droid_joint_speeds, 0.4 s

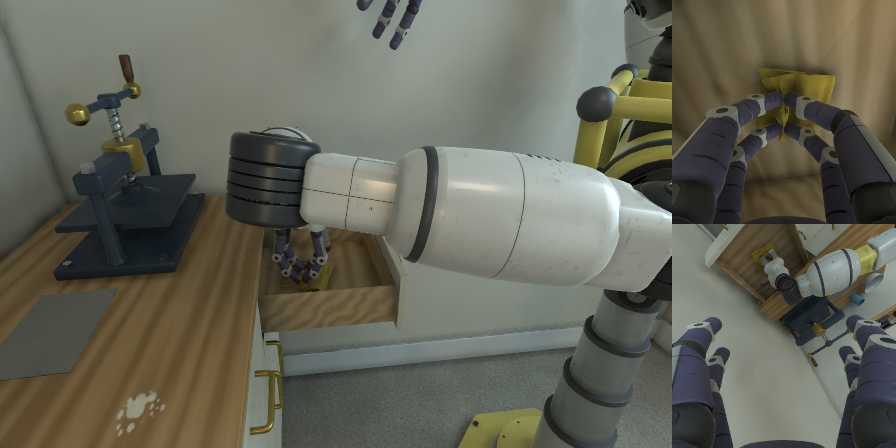R joints 159 10 -123 81 -27 60 136, 654 87 1360, 39 42 -82, -20 91 37, 202, tips 29 -117 235, 29 116 235, -29 116 235, -29 -116 235. L joints 100 35 -111 91 -82 74 -95, 752 269 706, 0 0 -100, -86 -52 0, 0, tips 30 11 234, 29 -15 235, -29 -15 234, -29 13 234. Torso joints 483. Camera 82 948 1350, 56 -69 -46, -78 -62 -1

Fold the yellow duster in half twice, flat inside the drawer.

[0.00, 0.00, 0.00, 0.00, 0.00, 0.00, 0.00, 0.00, 0.000, 0.000, 0.000, 0.000, 0.000, 0.000, 0.000, 0.000, 0.000, 0.000, 0.000, 0.000, 0.00, 0.00, 0.00, 0.00, 0.00, 0.00, 0.00, 0.98, 0.000, 0.000, 0.000, 0.000, -0.012, -0.001, 0.000, -0.016, 0.001, 0.000, 0.000, 0.000, 0.000]
